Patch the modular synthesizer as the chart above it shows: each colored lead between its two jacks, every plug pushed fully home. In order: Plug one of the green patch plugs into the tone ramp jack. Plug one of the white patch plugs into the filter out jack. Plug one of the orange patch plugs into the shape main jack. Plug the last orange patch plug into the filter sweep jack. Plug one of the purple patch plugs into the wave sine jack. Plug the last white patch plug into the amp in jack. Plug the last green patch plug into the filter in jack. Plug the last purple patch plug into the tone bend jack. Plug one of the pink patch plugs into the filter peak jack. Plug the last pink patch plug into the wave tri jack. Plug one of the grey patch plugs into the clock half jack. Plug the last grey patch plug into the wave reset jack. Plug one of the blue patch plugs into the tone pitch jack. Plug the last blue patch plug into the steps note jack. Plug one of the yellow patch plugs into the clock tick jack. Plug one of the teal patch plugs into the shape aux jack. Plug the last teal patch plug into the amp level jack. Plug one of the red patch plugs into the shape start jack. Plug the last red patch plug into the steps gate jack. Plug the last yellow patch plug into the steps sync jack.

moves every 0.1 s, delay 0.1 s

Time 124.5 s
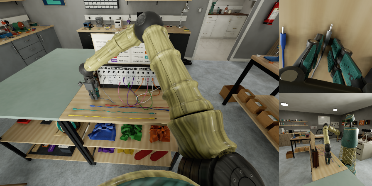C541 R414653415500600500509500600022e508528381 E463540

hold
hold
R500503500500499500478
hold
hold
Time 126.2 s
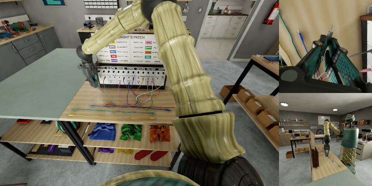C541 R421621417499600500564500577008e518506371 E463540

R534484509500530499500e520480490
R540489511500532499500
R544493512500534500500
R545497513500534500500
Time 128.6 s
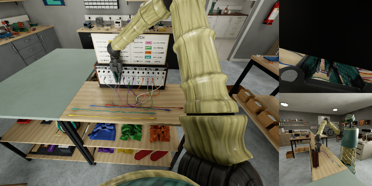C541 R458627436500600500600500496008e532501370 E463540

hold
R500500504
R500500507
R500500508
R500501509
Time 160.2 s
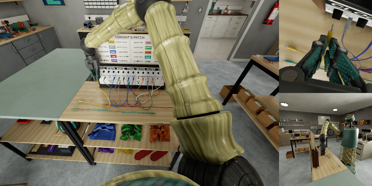C541 R420624432500600500600500495008e510511372 E463540

R500512505
R500502501500500500500
hold
hold
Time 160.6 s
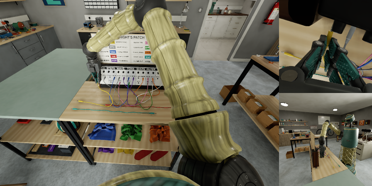C541 R420627434500600500600500496008e509513374 E463540

hold
hold
R499499502
R499500505
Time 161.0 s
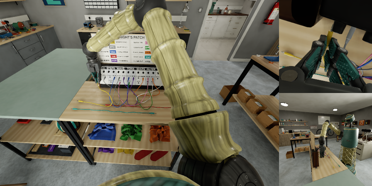C541 R420627434500600500600500496008e508514374 E463540

R499501506
R500500506
R500499506
R500499506
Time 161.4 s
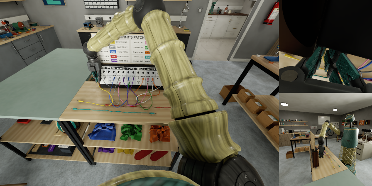C541 R420627437500600500600500495008e508515375 E463540

R500501505
R500500502501500500500
hold
R500500500
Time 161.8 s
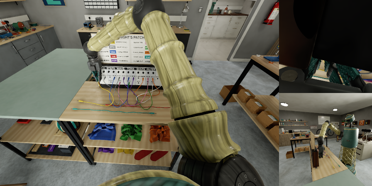C541 R420627438500600500600500495008e508515375 E463540

hold
R500500502
R500500504
R500500506
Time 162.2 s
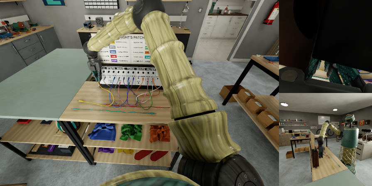C541 R420627438500600500600500495008e507516375 E463540

R501500508
hold
R500500505
hold
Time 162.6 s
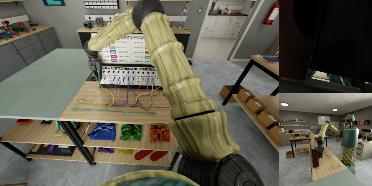C541 R420627440500600499600500495008e507517376 E463540

hold
hold
R500501505
hold
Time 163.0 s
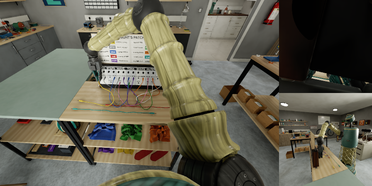C541 R420627440500600499600500495008e507517376 E463540

R500501506
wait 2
R500501503501500500520
R500498500
R498488492
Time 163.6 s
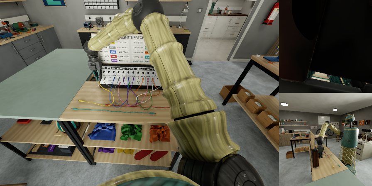C541 R420627440500600499600500495022e507517375 E463540

R496475484e507483492
R493475476501497500500
R489484472500492500500
R484496468500482500500
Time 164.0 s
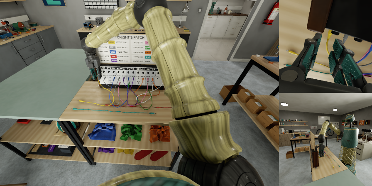C541 R418619433500600501600500499028e509510372 E463540

R481502464500473500500
R481507461500468500500e499500500
R481509462501466500500e499504502
R481511464501465500500e498506503
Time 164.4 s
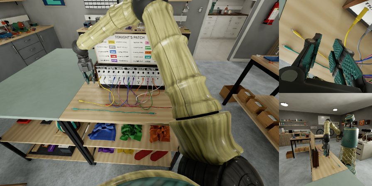C541 R410620417500600501592500538028e508509371 E463540

R480512463500464500500
R480511463500464501500
R481512463500464501500
R482515464500465500500e493512505
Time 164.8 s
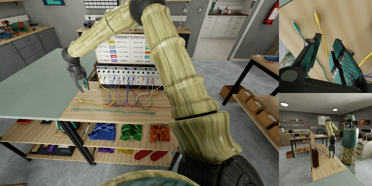C541 R402625401498600502560500580028e505511371 E463540

R482520467500466500500e491517507
R485526473500470501500e490518508
R488530479500476501500e489519507
R493531487500485501500e489518506
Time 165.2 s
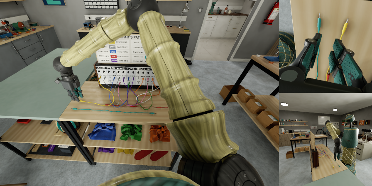C541 R395635388497600501516500599028e501519374 E463540

R497530493500493500500e491517505
R499519498e495511504
R500507500e499504502
Re501499500
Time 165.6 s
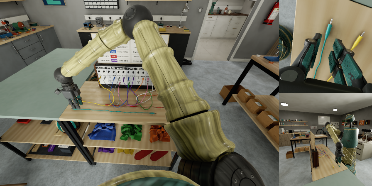C541 R394645386497600501506500600028e498523375 E463540

hold
hold
hold
R500508499500500500494
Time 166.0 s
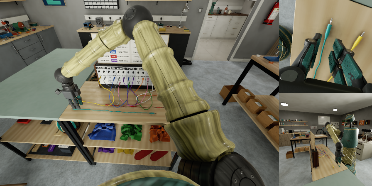C541 R394645386497600501506500600028e498523375 E463540

R499516498
R499519498
R500515499
R500510500
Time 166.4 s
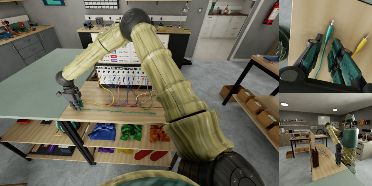C541 R394651385497600500506500600022e496526376 E463540

R500506500
hold
hold
R500503500500500501478
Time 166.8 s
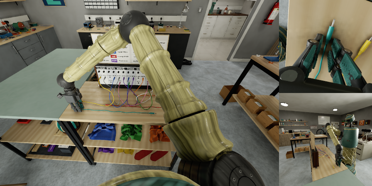C541 R394653385497600500506500600022e495527376 E463540

hold
hold
hold
hold
